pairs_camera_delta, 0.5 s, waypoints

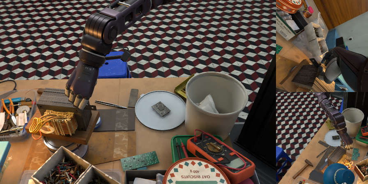R -146 32 681, -32 62 71, -16 71 -69, 4, tips 14 27 91, 15 52 92, 6 36 60, -8 34 52, -18 33 48. Camera 740, -2 -70 -71

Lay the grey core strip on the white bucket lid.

position x=+8 y=+10 z=+8 rotation rx=-2.5 ry=+10.5 rz=-10.3 grip=-1 thumb thumb_x=+0 thumb_y=+0 thumb_z=+0 middle middle_x=+0 middle_y=+0 middle_z=+1 ring ring_x=+0 ring_y=+0 ring_z=+4 little little_x=+0 little_y=+0 little_z=+2
